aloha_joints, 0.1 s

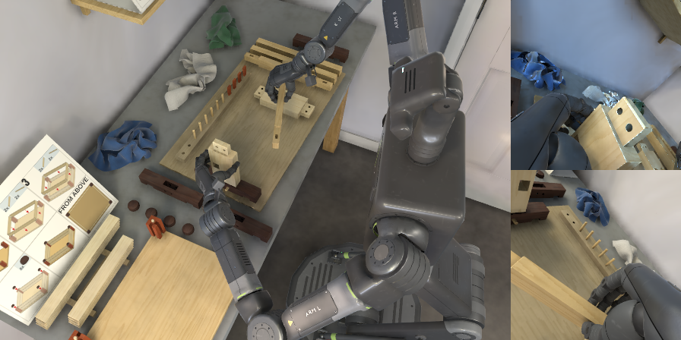R joints -18 143 -19 130 -17 -11 149, 383 -352 148, 0 1 -100, 99 16 0, 15, tips 15 31 125, 22 61 125, 4 61 125, -13 61 122, -28 59 109. L joints 47 28 -57 94 87 -26 44, 492 -77 159, -24 -93 -27, -97 25 -1, 74, tips 16 -3 124, 21 -92 126, 5 -92 125, -12 -92 122, -28 -90 109. Torso joints 289. Base. Camera 183 617 1223, 16 -53 -83, -97 -25 -3
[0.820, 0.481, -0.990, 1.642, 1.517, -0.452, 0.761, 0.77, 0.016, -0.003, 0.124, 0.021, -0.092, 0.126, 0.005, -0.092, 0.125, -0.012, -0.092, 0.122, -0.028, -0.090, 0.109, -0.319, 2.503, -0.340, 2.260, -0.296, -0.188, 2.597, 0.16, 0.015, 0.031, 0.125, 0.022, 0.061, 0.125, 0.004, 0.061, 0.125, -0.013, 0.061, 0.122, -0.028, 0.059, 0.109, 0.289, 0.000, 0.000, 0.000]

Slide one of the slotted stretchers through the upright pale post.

[0.818, 0.482, -0.993, 1.638, 1.518, -0.456, 0.756, 0.62, 0.012, -0.035, 0.121, 0.020, -0.073, 0.125, 0.004, -0.082, 0.124, -0.012, -0.088, 0.122, -0.028, -0.090, 0.109, -0.378, 2.570, -0.251, 2.287, 0.012, -0.288, 2.481, 0.00, 0.014, 0.051, 0.118, 0.020, 0.051, 0.122, 0.005, 0.056, 0.123, -0.012, 0.058, 0.121, -0.028, 0.059, 0.109, 0.288, 0.000, 0.000, 0.000]
